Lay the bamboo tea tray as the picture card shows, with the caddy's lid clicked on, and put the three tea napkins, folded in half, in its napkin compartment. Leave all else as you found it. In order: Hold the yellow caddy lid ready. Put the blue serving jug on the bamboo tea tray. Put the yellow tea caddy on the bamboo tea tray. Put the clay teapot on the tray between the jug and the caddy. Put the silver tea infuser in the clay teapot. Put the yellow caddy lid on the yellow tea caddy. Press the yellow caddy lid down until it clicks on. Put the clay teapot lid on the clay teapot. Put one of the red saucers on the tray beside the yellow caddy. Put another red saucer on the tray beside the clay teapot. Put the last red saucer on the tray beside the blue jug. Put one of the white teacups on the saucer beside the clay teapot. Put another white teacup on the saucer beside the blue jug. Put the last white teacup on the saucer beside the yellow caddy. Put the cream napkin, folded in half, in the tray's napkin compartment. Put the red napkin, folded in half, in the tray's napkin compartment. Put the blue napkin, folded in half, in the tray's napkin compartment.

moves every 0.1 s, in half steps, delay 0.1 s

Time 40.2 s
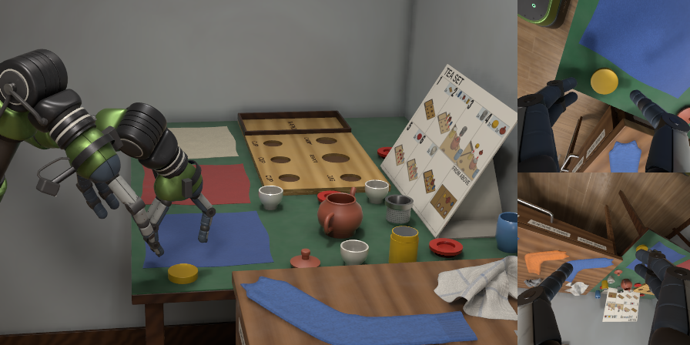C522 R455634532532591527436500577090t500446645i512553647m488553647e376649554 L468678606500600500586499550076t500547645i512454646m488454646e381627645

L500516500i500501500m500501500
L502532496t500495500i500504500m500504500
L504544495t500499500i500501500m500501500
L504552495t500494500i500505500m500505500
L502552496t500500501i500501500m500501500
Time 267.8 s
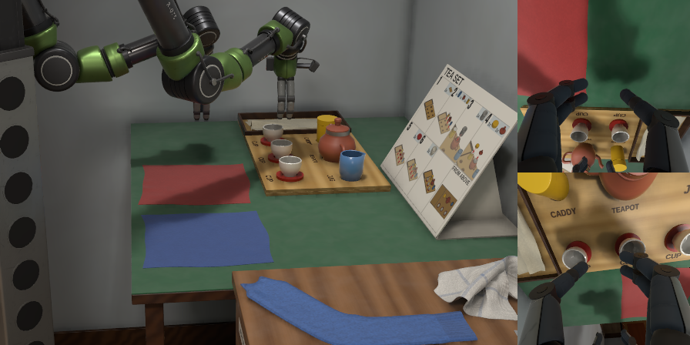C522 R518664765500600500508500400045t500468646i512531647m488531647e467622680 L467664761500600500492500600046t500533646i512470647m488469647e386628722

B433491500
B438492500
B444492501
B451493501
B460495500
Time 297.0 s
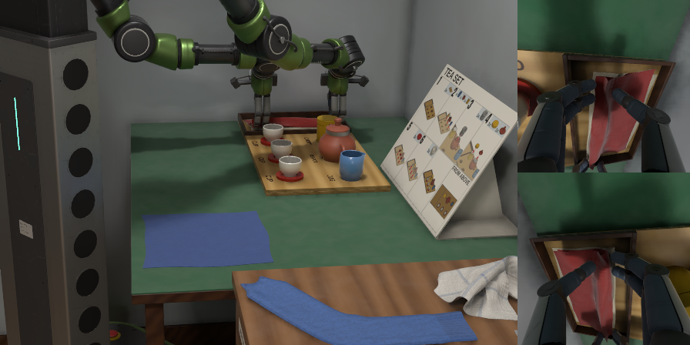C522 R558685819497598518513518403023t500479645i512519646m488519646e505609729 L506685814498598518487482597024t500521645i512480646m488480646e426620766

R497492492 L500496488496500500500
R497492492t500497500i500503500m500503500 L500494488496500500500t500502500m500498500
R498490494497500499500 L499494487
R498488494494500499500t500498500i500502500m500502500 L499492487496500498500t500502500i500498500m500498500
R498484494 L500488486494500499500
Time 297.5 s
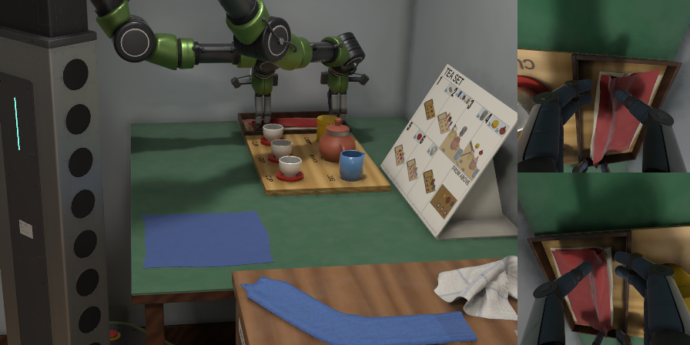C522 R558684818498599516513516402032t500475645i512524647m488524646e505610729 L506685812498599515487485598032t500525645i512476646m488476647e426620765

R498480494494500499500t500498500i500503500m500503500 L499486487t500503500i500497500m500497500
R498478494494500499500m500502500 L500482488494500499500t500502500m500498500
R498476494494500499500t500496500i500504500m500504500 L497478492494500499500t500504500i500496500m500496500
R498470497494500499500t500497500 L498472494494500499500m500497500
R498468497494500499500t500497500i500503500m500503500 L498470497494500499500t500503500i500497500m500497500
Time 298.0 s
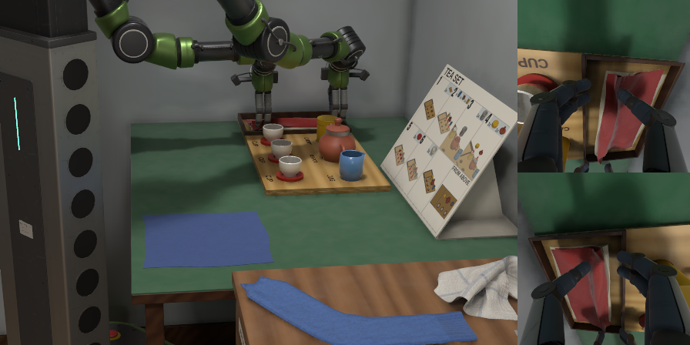C522 R558681816499599512514512402038t500472645i512527647m488527647e504610729 L507682809499599512487488598038t500528646i512473646m488473647e426620765

R497470499494500499500 L499472498494500499500
R497478499 L497478499
hold
R497492499 L499492498
hold
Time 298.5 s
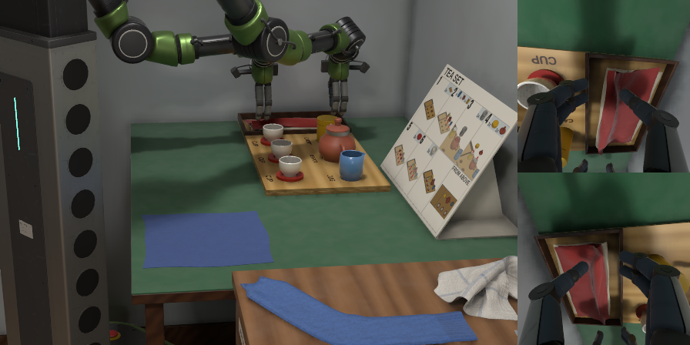C522 R558676816499600509513509401043t500469645i512530647m488530647e504610729 L507677809499600509487491599044t500531646i512470646m488470647e425621765

hold
hold
L497498499
B503503500
B512511500
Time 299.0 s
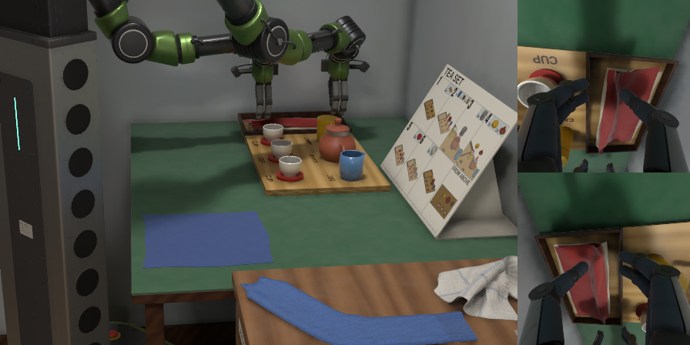C522 R558676816499600509514509401043t500469645i512530647m488530647e504610729 L507677809499600509487491599044t500531646i512470646m488470647e425620765

B522519500
B527523500
B523520500
B512511500
hold
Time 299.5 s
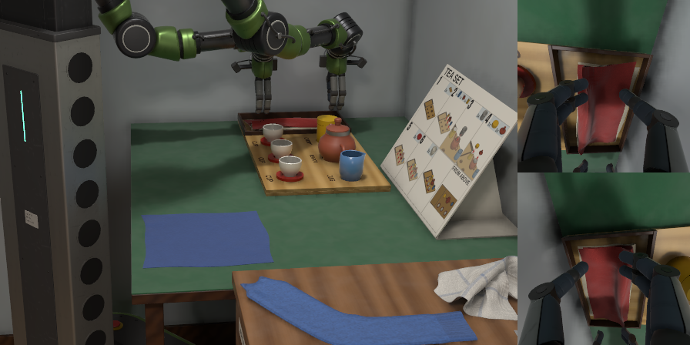C522 R558676832499600508514508401043t500469645i512530647m488530647e504610742 L507678824499600508486492599044t500531646i512470646m488470647e425620778

hold
hold
hold
hold
hold
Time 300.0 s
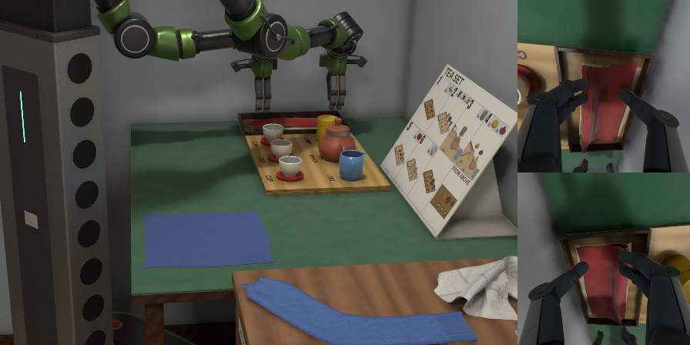C522 R558675829499600509513509401043t500469645i512530647m488530647e504610742 L506677821499600509487491599044t500531646i512470646m488470647e425621778

hold
hold
R496496493500500500500
R498496497
hold
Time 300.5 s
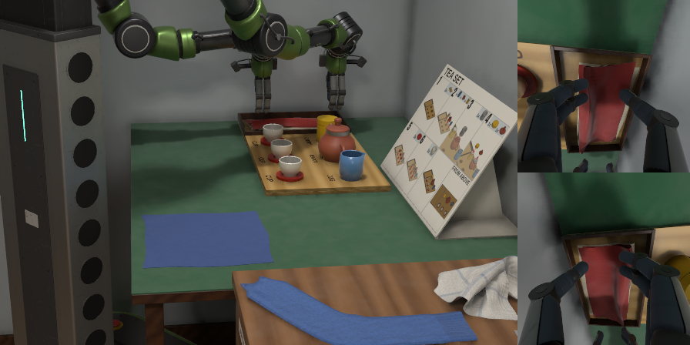C522 R557676830499600509514509401043t500469645i512530647m488530647e504610743 L506677822499600509487491599044t500531646i512470646m488470647e425621779

hold
hold
R496498500499500498500t500502500i500498500m500498500 L496498500499500498500t500497500i500502500m500502500
R491500501496500498500t500507498i500494499m500495499 L497500502496500498500t500493498i500505499m500506499
R487504506492500495500t500502500i500498500m500499500 L494502506492500495500t500498500i500501500m500502500
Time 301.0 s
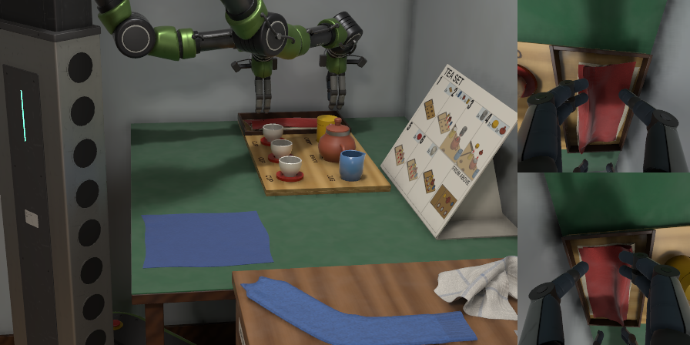C522 R558676830499600508514508401042t500470645i512529647m488529647e504610743 L506677822499600508486492599042t500530646i512471646m488471647e425621779

R483508511490500495500t500510498i500492499m500493499 L494506513490500495500t500491498i500508499m500508499
R480512513487500494500t500501501i500498500m500498500 L494508516487500494500t500499501i500502501m500502501
R480512513486500493500t500503501i500496501m500496501 L492510517486500493500t500497501i500504501m500504501
R482512512486500493500t500502501i500496500m500497500 L493510514486500493500t500497501i500504500m500504500
R483512511487500494500t500504500m500496500 L492510513487500494500i500505500m500506500
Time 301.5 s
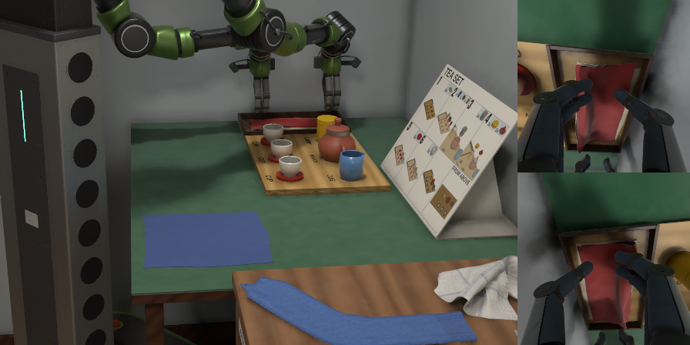C522 R555678832503600500514500401030t500476645i512523647m488524647e503608746 L506679825503600501486500599030t500524645i512476647m488477647e424621781

R484514508490500495500t500505500i500495500m500495500 L493512512488500496500t500495500i500505500m500506500
R485516507491500497500t500505500i500495500m500496500 L494512509491500497500t500495500i500505500m500505500
R489514505492500495500m500496500 L495514508492500495500t500498499i500502499m500502499
R491516504t500504499i500497499m500497499 L496514505t500489496i500509497m500509497
R494516502496500498500t500511495i500491497m500491497 L497514502496500498500t500496499i500503499m500503499
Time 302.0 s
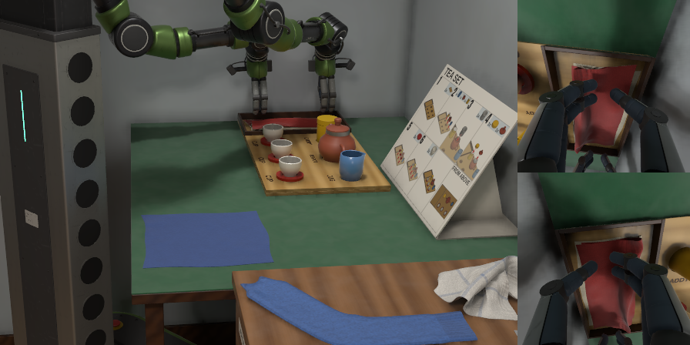C522 R552681834506600493514492401017t500483645i512516646m488518646e502605751 L505681827506600493486508599017t500517645i512483646m488484646e423621783

R496516500t500502500i500498500m500499500 L496514500t500491497i500507498m500507498
R497516499t500506498i500495499m500496499 L497516499t500505503i500498502m500496502
R497516499t500494503i500504502m500502502 L497518499
R496518498 L500518500
R496518498 L500518500t500502500m500498500
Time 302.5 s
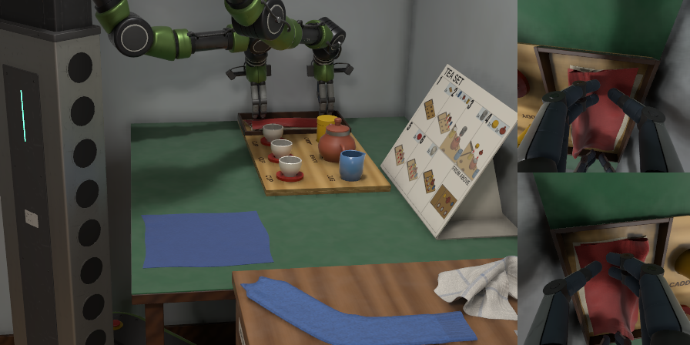C522 R552685834506599492514491401009t500487644i512513646m488514646e503603753 L505685827507599492486509599013t500515646i512486646m488485647e422621784

R498518497 L497518499
R499516498 L497518499
R499512498 L497514499
R496508498 L497512499
hold
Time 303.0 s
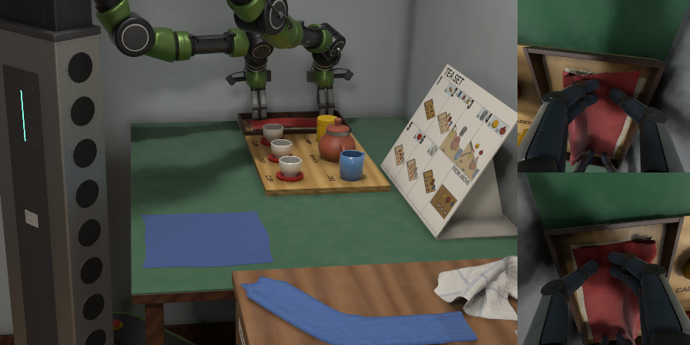C522 R552689834506599492513491401015t500483646i512515647m488515647e504600755 L505689827507599492486509599015t500516645i512485647m488484646e423621784

R496500498
hold
L499498498
hold
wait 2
R498496497
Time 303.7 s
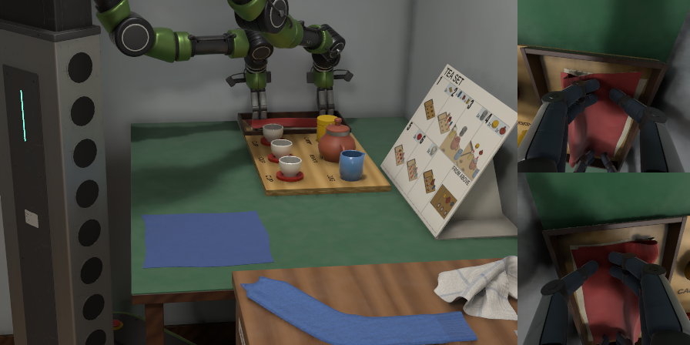C522 R552689834506599492514491401015t500483646i512515647m488515647e505599755 L505689827507599492486509599015t500516645i512485647m488484646e423621784

R497496495 L499498498
L501498497
R497496495
hold
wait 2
R497498499494500499500 L498498501494500499500
